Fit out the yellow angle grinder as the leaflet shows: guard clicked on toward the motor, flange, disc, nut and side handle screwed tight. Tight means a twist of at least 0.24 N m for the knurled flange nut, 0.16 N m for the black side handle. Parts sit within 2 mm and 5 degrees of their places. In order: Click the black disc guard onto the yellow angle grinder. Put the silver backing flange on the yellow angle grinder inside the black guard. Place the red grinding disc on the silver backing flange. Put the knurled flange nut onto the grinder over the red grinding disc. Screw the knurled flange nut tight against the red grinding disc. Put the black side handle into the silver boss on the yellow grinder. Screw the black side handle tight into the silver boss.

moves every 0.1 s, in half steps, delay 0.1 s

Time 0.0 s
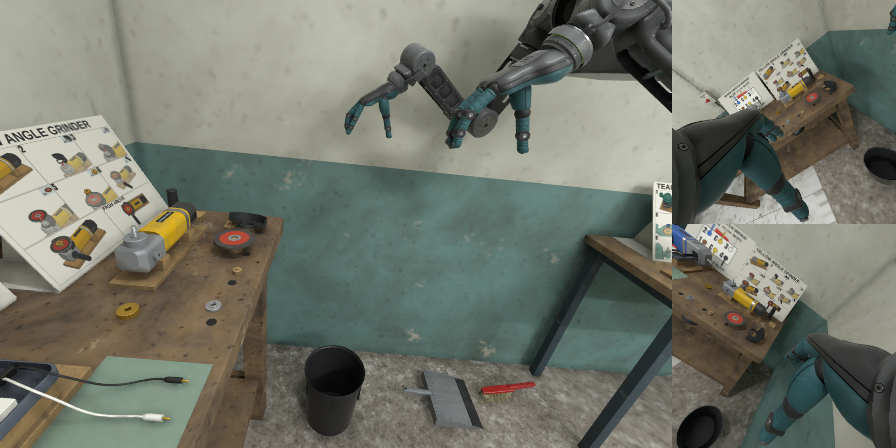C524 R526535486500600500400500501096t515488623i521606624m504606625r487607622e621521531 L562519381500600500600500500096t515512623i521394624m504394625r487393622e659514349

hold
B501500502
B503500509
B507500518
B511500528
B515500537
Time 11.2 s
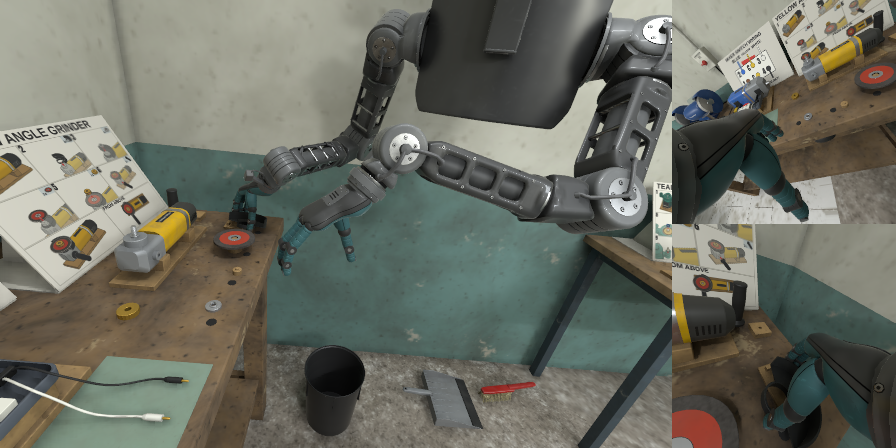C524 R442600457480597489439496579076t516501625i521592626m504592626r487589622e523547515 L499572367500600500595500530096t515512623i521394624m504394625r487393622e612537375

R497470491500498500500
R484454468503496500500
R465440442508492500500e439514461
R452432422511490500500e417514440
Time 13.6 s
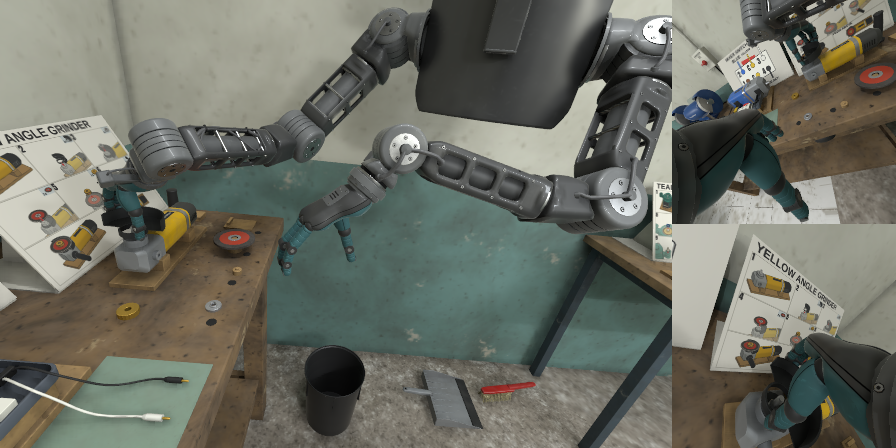C524 R403576393483598511420480556076t514501625i521591626m504592625r487589622e480537451 L499572367500600500595500530096t515512623i521394624m504394625r487393622e612537375

R504508499496500496500
R504514499
R501516499t501520500
R500518500
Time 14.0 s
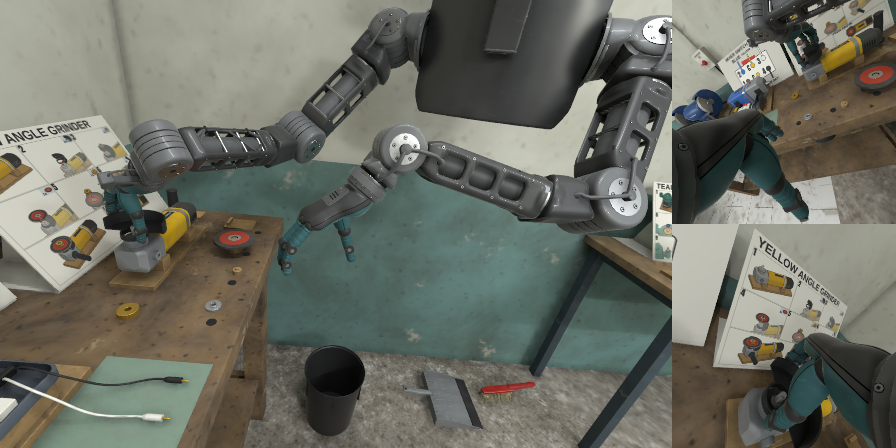C524 R403578392485598509419483557076t514501625i521592626m504592625r487589622e480537451 L499572367500600500595500530096t515512623i521394624m504394625r487393622e612537375

R500514500
R500510500
R500506500
hold
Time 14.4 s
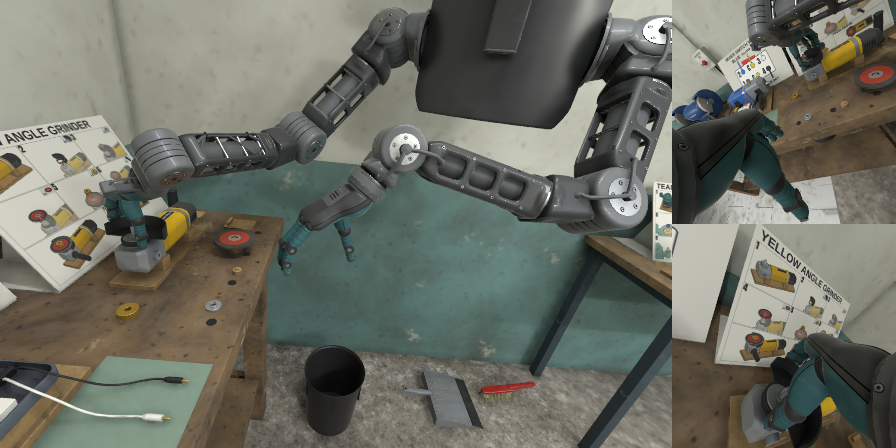C524 R403581392485598509419483557076t515501625i521592626m504592625r487589622e481537451 L499572367500600500595500530096t515512623i521394624m504394625r487393622e612537375

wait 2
Rt500510500i500495500m500496500r500498500
Rt499500500i500499500m500499500r500499500
Rt500498500i500502500m500502500r500502500
R500500500t500497500i500504500m500504500r500504500
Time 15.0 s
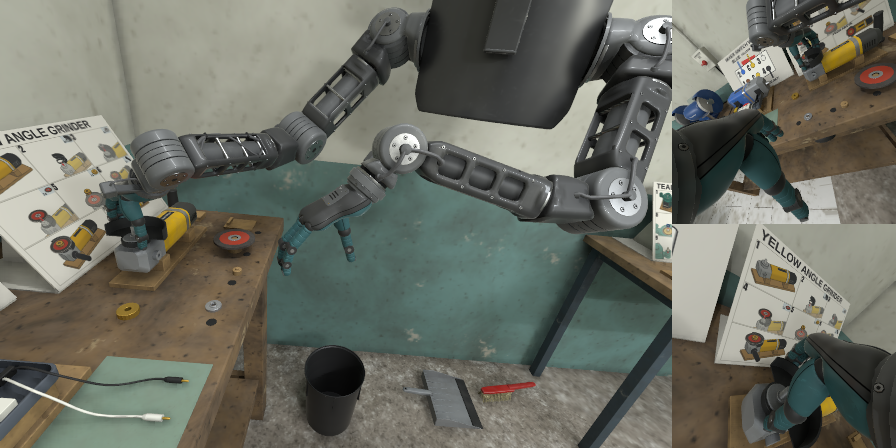C524 R403581392485598509419483557079t515499624i521592625m504593625r487589622e481537451 L499572367500600500595500530096t515512623i521394624m504394625r487393622e612537375

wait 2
Rt500501500i500501500m500502500r500504500
Rt500501500i500501500r500505500
Rt501500500i500501500m500501500
R500498500t500499500
